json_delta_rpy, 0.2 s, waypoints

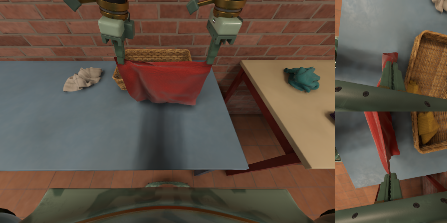R 522 -143 282, 0 1 -100, 100 2 0, 2. L 519 157 284, 0 20 -98, 100 0 0, 2. Base. Head 0 56. Camera 163 0 497, 56 0 -83, 0 -100 0

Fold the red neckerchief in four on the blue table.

{"right": {"position": {"x": -40.0, "y": -0.1, "z": -40.0}, "rotation": {"roll": -0.8, "pitch": 0.3, "yaw": 0.2}, "grip": 0.00}, "left": {"position": {"x": -40.0, "y": -0.1, "z": -40.0}, "rotation": {"roll": 0.3, "pitch": 0.3, "yaw": 0.2}, "grip": 0.01}, "base": {"forward": -0.9, "left": 0.0, "turn_left": 0.0}}
